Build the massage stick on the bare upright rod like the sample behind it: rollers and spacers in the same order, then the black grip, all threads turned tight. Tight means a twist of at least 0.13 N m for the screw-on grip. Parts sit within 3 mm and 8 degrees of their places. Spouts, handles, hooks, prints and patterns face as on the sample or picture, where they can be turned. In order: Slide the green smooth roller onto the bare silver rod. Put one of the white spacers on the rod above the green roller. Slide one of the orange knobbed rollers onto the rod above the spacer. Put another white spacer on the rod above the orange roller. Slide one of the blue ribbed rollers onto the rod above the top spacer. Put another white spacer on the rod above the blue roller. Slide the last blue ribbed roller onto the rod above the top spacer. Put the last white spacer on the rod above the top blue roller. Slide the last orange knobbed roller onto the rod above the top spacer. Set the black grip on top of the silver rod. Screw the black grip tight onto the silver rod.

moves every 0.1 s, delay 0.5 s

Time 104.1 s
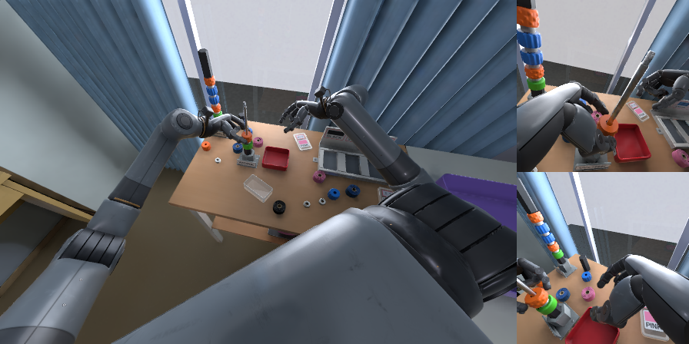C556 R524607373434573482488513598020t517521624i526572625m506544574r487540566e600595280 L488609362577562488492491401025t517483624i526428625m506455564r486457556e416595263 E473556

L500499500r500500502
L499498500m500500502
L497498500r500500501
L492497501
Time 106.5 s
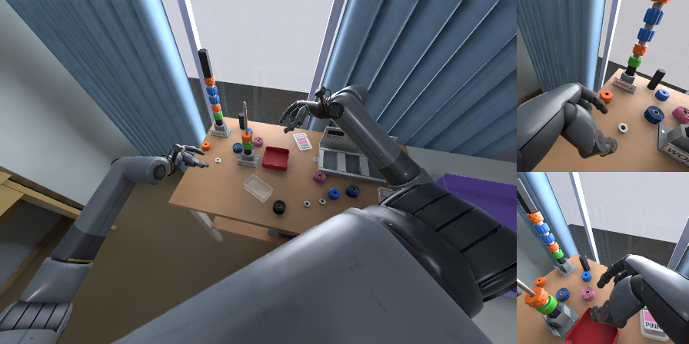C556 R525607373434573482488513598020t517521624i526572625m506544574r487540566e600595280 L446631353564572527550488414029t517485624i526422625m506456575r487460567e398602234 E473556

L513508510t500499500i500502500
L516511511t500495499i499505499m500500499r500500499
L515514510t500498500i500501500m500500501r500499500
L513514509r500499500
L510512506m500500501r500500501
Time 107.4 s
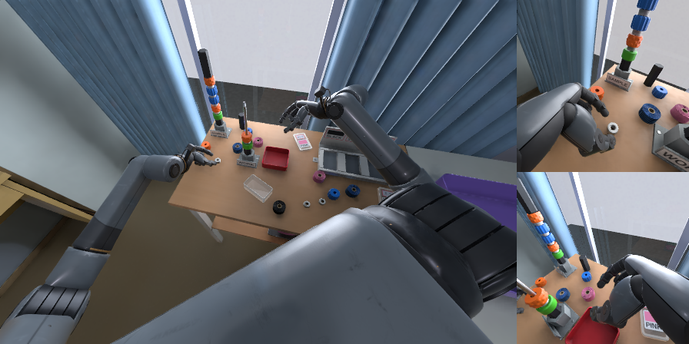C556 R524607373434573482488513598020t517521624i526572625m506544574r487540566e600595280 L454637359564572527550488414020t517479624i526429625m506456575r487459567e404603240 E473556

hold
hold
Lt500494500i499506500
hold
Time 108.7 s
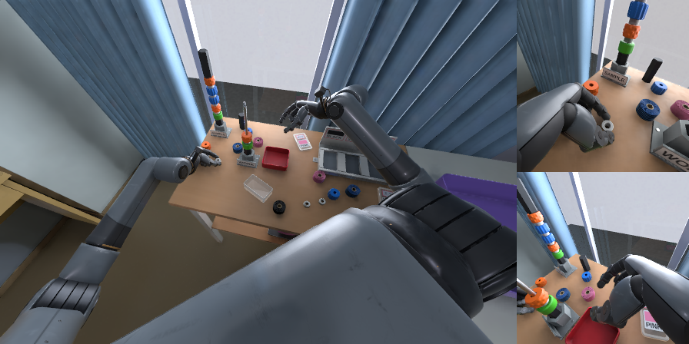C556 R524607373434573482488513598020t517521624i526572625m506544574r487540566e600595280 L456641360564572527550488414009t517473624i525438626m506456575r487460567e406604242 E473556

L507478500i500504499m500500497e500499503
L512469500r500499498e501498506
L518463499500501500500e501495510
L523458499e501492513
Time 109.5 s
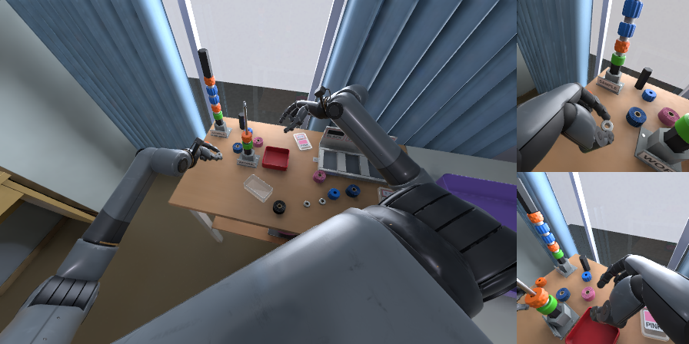C556 R524607373434573482488513598020t517521624i526572625m506544574r487540566e600595280 L462627360564572527550488414008t517472624i525439625m506456569r487459561e405603244 E473556

L516449497e502483522
L513447497e502480522
L509446497500501500500e502478522
L505450497e502478520
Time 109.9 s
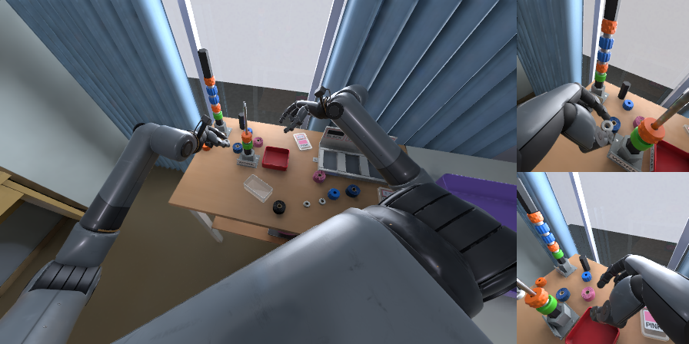C556 R524607373434573482488513598020t517521624i526572625m506544574r487540566e600595280 L471609359564572526549488414008t517472624i525439625m506456569r487459561e406599250 E473556

L504456498500501500500e502479518
L505467500e503483515
L508479502500501500500e505488512
L507489502
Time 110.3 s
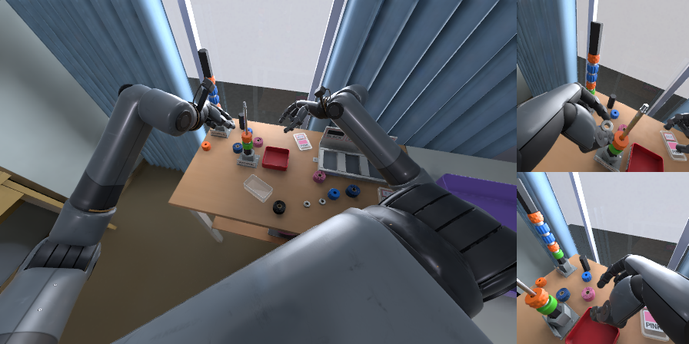C556 R524607373434573482488513598020t517521624i526572625m506544574r487540566e600595280 L477587357564572525548488413008t517472624i525439625m506456569r487459561e407592259 E473556

L504496501
hold
hold
L504500503
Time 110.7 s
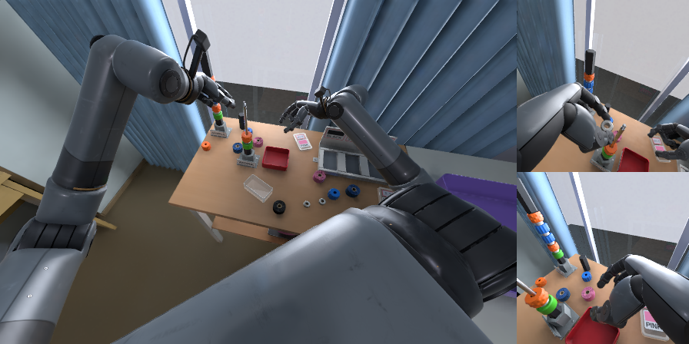C556 R524607373434573482488513598020t517521624i526572625m506544574r487540566e600595280 L479570356564573524547488412008t517472624i525439625m506456569r487459561e408583267 E473556

L508500505499500500500
L512500507
L513501508499500500500
L512502507
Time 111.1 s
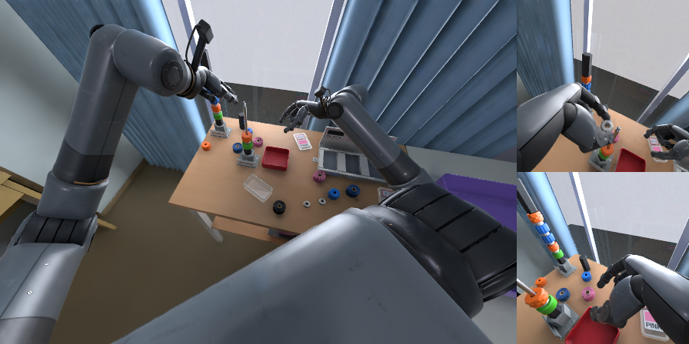C556 R524607373434573482488513598020t517521624i526572625m506544574r487540566e600595280 L481568357564573524546488412008t517472624i525439625m506456569r487459561e409581269 E473556

L508504505499500500500
L504505503
L501506501
L500507500
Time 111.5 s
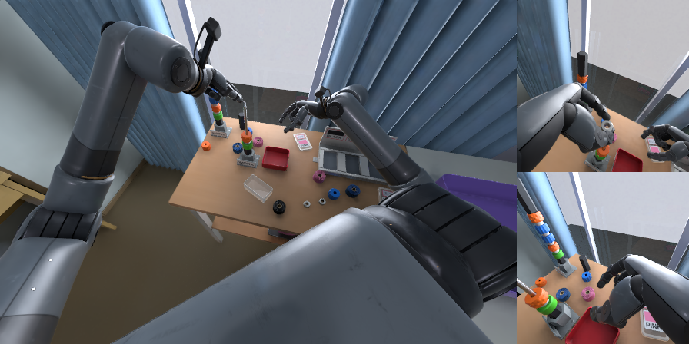C556 R524607373434573482488513598020t517521624i526572625m506544574r487540566e600595280 L485568359564573523546487412008t517472624i525439625m506456569r487459561e411580271 E473556

L500508499e502507497
L500509499
L500511500
L499513500
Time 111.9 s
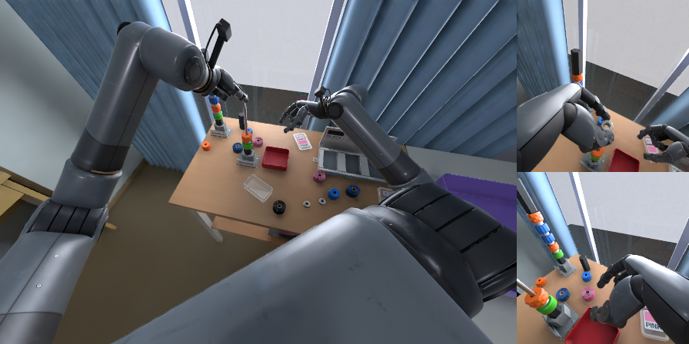C556 R524607373434573482488513598020t517521624i526572625m506544574r487540566e600595280 L488571361564573522546486412008t517472624i525439625m506456569r487459561e414579273 E473556

L499517500
L500526500
L500533500e501518489
L500537500
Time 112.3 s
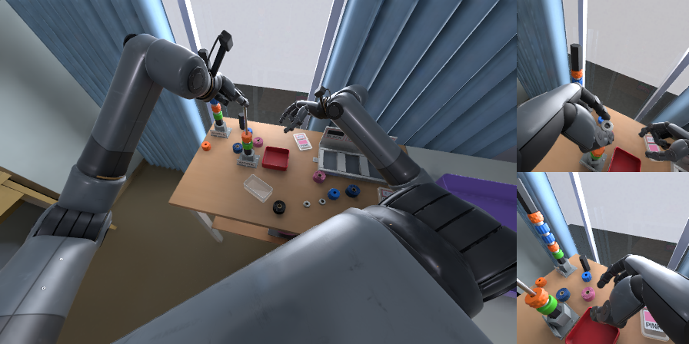C556 R524607373434573482488513598020t517521624i526572625m506544574r487540566e600595280 L488574361564573522546486412008t517472624i525439625m506456569r487459561e414581272 E473556

L500536500
L500532499
L500526499
L500520500
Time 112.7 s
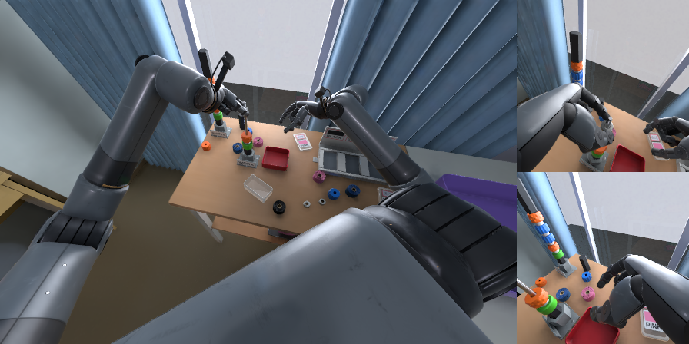C556 R524607373434573482488513598020t517521624i526572625m506544574r487540566e600595280 L488583361564573522546486412008t517472624i525439625m506456569r487459561e413585270 E473556

L499514500e503507495
L500509500
L500504500
hold
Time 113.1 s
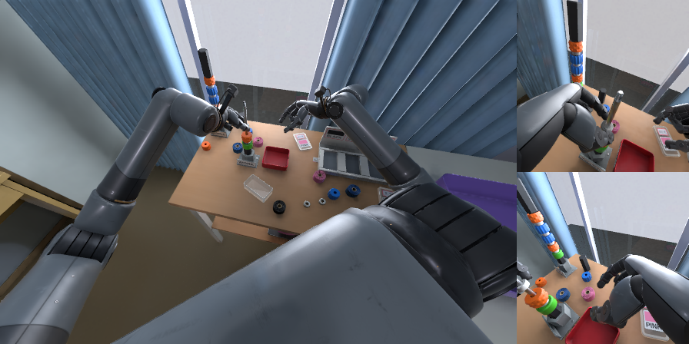C556 R524607373434573482488513598020t517521624i526572625m506544574r487540566e600595280 L488599361564573522546486412008t517472624i525439625m506456569r487459561e413592264 E473556

hold
hold
R495502503500502501500t500494500i501505500 Lt501498499i500502499
R489505508500504502500t500491500i501508500 Lt499500500i500501500
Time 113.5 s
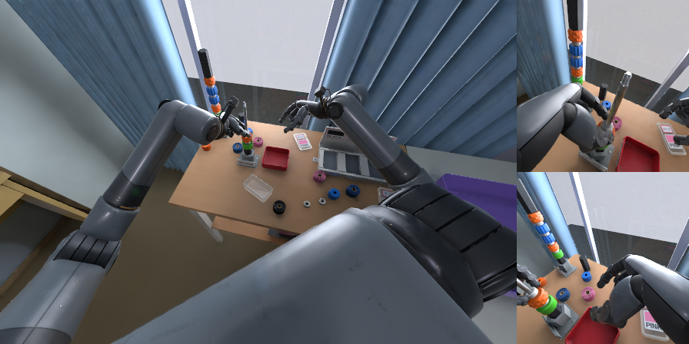C556 R524607373434573482488513598020t517521624i526572625m506544574r487540566e600595280 L488603361564573522546486412008t517472624i525439625m506456569r487459561e414594262 E473556

R483509513501507502500 L500499500t500501500i500499500
R479514517501510503500t500496500 Lt500502500i500498500
R476519522501512504500 L498498499t500502500i500497500
R475523525501514504500 L495498498t500503500i500497500
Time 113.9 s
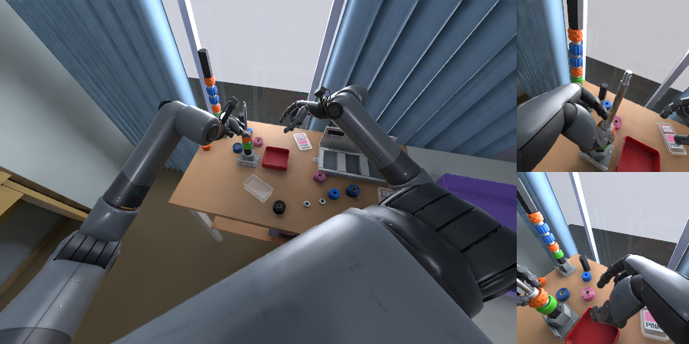C556 R524607373434573482488513598021t517521624i526572625m506544574r487540566e600595280 L488604361564573522546486412008t517472624i525439625m506456569r487459561e414595262 E473556

R476527525502515504500 L490498496t501507500i501491500m500500502r500501502
R477529524502514505500 L484497494t501505500m500500504r500501504
R480527520501512505500 L476496491t500502500m500500504r500501504
R484523515501511503500 L469495488i500499500m500500503r500500503e482503482
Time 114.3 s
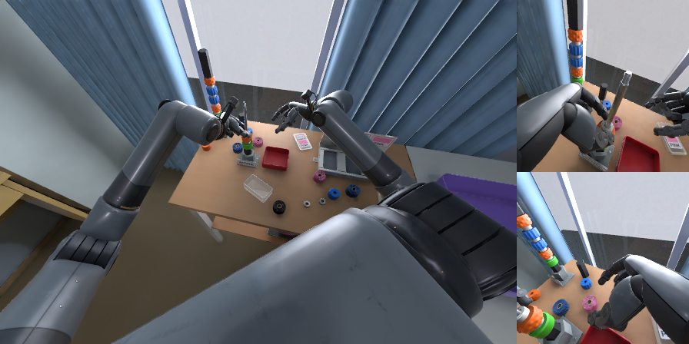C556 R515613382428569493501512599033t517512624i527580625m506544574r487540566e593601284 L488603361564573522546486412012t516475624i525436625m506456569r487459561e414594262 E473556

R487518510501508502500 L461495484e478504475
R491512506501505501500 L457496481m500500501r500500501e476502472
R495506503 L460497481e478500472
L467498484e483500476
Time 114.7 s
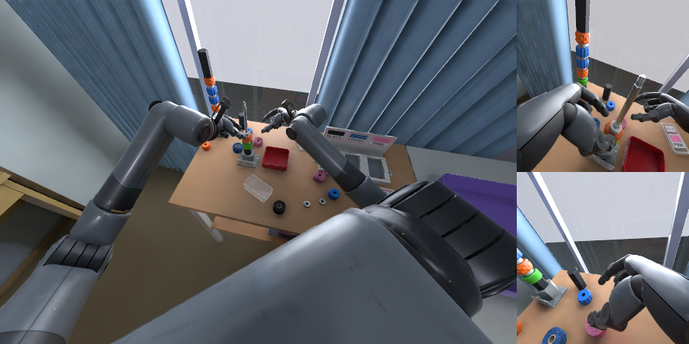C556 R506625392424564508520511597033t517512624i527580625m506544575r487540566e579611286 L481602359564573522546486412021t517480624i526428625m506456573r487460565e409594258 E473556

R501500500 L477499489
L486499493
L492500497
hold
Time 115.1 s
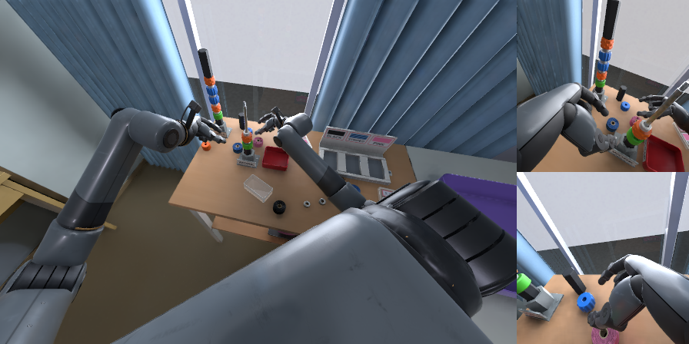C556 R502631396424563515528511595033t517512624i527580625m506544575r487540566e572614286 L464600351564573523546486412021t517479624i526428625m506456574r487460566e400595247 E473556

L500500500
hold
R499500500
R493503503
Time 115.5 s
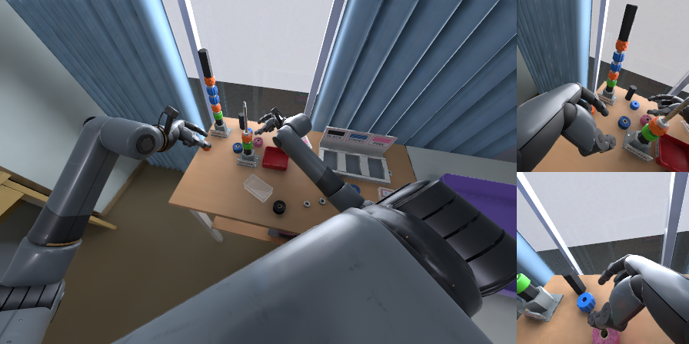C556 R502631396424563515528511595033t517512624i527580625m506544575r487540566e572615286 L456600348564573522546486412021t517479624i526428625m506456575r487460566e396595242 E473556

R487507507 L499500500
R483511508 L499500500
R483514507
R485514506
R488513505
R490511503
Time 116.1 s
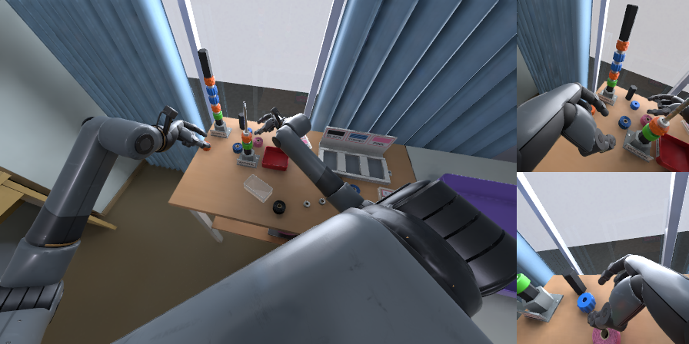C556 R500631397424563515528511595033t517512624i527580625m506544575r487540566e571615286 L456600348564573522546486412021t517479624i526428625m506456575r487460566e396595242 E473556

R493508502
R497506500
R499504500
hold
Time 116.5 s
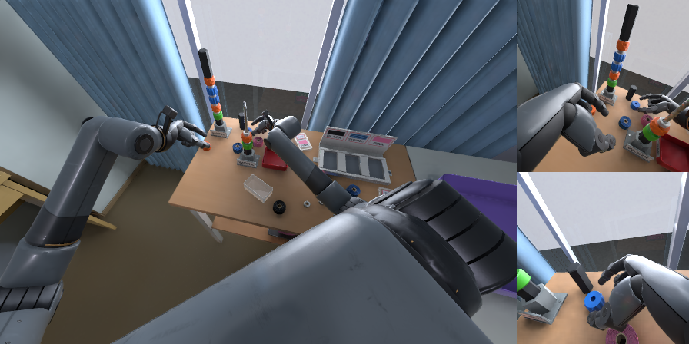C556 R493638400424563515528511595033t517512624i527580625m506544575r487540566e563616290 L456600348564573522546486412021t517479624i526428625m506456575r487460566e396595242 E473556

hold
hold
Rt500506500i500495500
hold
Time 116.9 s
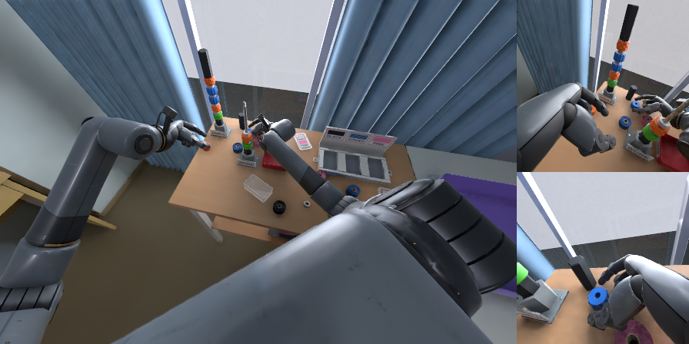C556 R490641401424563515528511595033t517512624i527580625m506544575r487540566e561616290 L456600348564573522546486412021t517479624i526428625m506456575r487460566e396595242 E473556

Rt500506500i500495500
Rt500504500i500495500
Rt500504500i500495500
Rt500504500i500495500
Rt500500499i500499500
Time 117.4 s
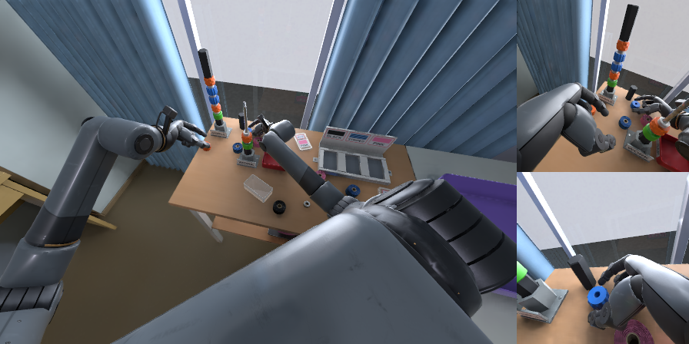C556 R490641401424563515528511595027t517516624i526576625m506544575r487540566e561616290 L456600348564573522546486412021t517479624i526428625m506456575r487460566e396595242 E473556

Rt500504499i500496499
Rt500508499i499492498m500500497r500500497
Rt501510499i499490498
R500498500m500500497r500500497
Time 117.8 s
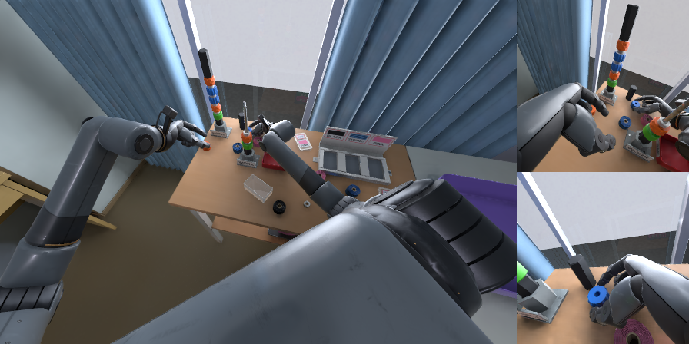C556 R490641401424563515528511595021t517520624i526571625m506544575r487540566e561616290 L456600348564573522546486412021t517479624i526428625m506456575r487460566e396595242 E473556

R500494499t501511498i499489497m500500497r500500497
R500486499m500500497r500500497
R501478498500499500500t502511498m500500497r500500497
R502469495500498500500i499490498m500500497r500500497
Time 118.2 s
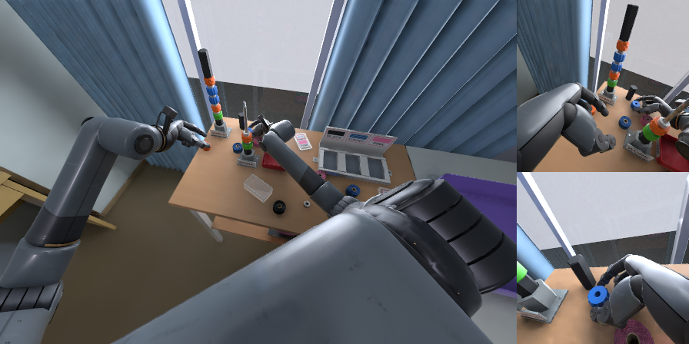C556 R490641401424563515528511595020t516521623i526570625m506544572r487541564e561616290 L456600348564573522546486412021t517479624i526428625m506456575r487460566e396595242 E473556

R503462492500496500500e517492506
R505458488500494500500m500500497r500501498e521490507
R506454484500493500500e521490506
R508453482500493500500e520489505
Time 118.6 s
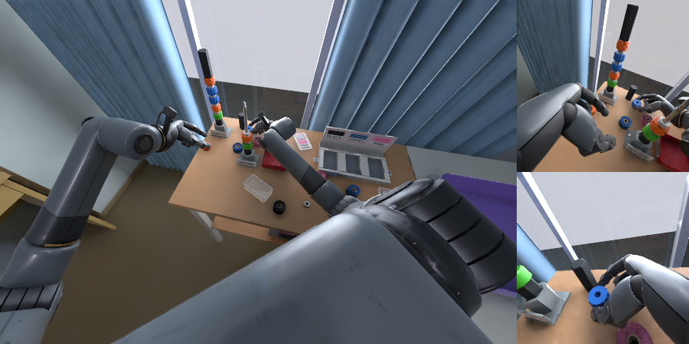C556 R490637401424563515528511595019t515521623i526570625m506544569r487541561e561616290 L456600348564573522546486412021t517479624i526428625m506456575r487460566e396595242 E473556

R509452480500493500500t503510498m500501498r500501499e521488505
R511454478500493500500
R512456477499493500500
R513456476499493500500
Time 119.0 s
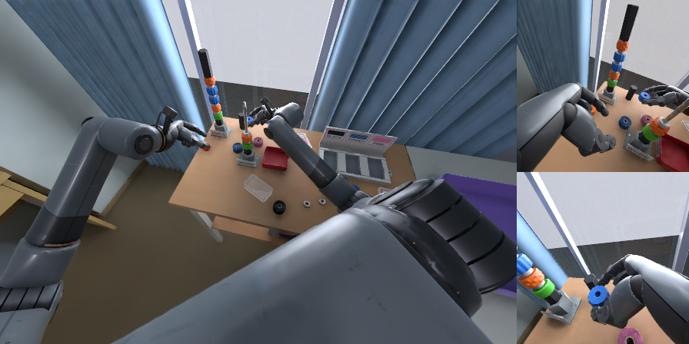C556 R492618395423563510521510597019t516521623i526570625m506544565r487541558e570612293 L456600348564573522546486412021t517479624i526428625m506456575r487460566e396595242 E473556

R513457474500493500500
R514458473500493501500
R515459472500493501500
R512462473500494500500
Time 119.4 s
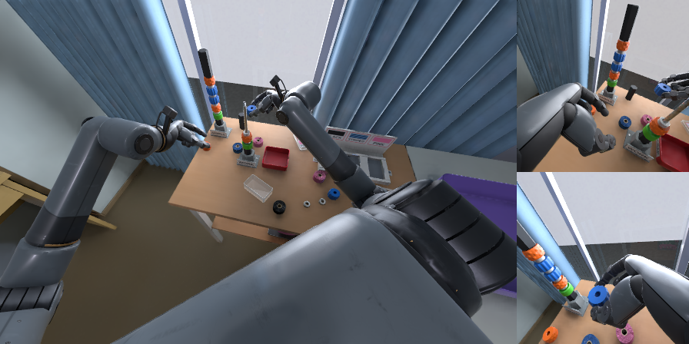C556 R496600387422563503512510599020t516521623i526570625m506545563r487542557e576609294 L456600348564573522546486412021t517479624i526428625m506456575r487460566e396595242 E473556

R508468475499494500500
R502476480499495500500
R496484486500497500500
R494492492500498500500
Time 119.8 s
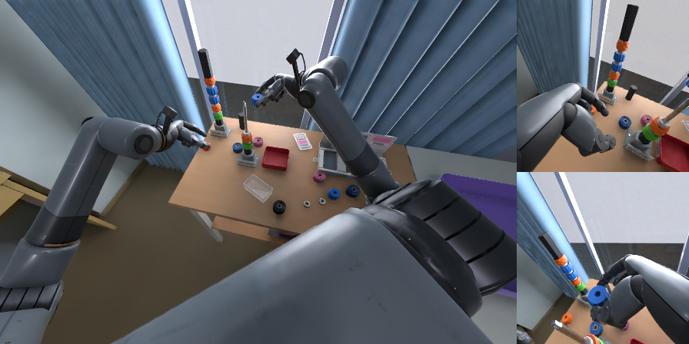C556 R502582375422563495502510599020t516521623i526570625m506545563r486542557e583604294 L456600348564573522546486412021t517479624i526428625m506456575r487460566e396595242 E473556

R497497497
hold
hold
hold
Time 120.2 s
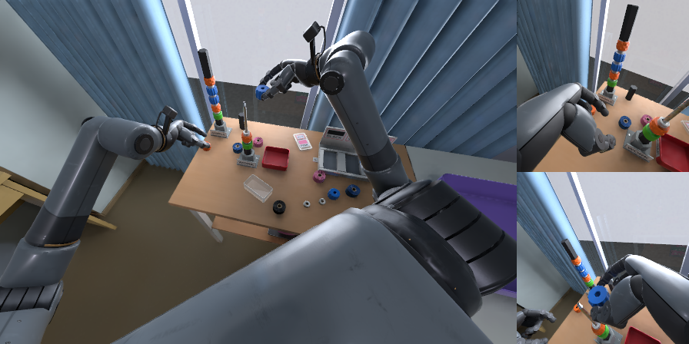C556 R504569365423563489495510599020t516521623i526570625m506545563r486542557e586601296 L456600348564573522546486412021t517479624i526428625m506456575r487460566e396595242 E473556

R493500500
R485500499
R480500499
R478502498
R481503498
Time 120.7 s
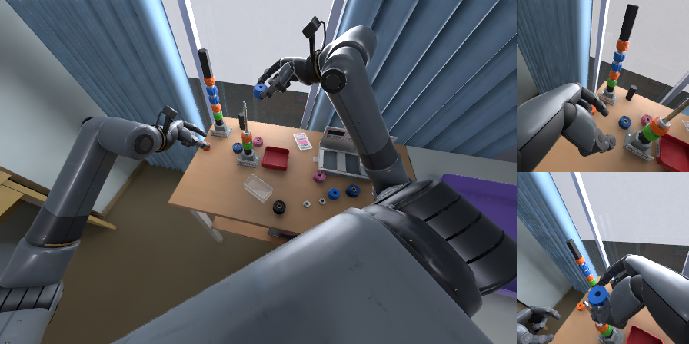C556 R503568363423563488494510599020t516521623i526570625m506545563r486542557e586600297 L456600348564573522546486412021t517479624i526428625m506456575r487460566e396595242 E473556

R487504499
R493505500
R497506499
R499507499
